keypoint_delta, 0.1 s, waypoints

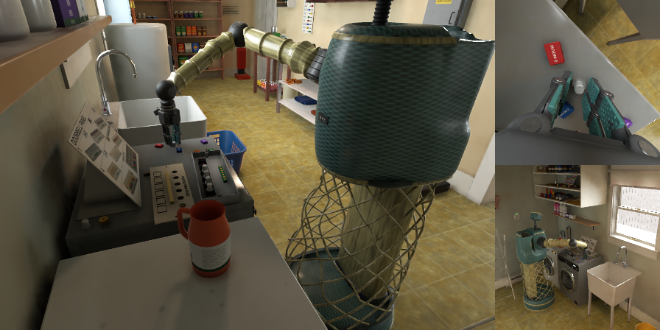R -342 540 1240, 1 100 1, 71 -1 70, 29. Base. Camera 573, 0 47 88, 100 -1 0

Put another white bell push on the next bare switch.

R501503499498500500498501500 B500500500
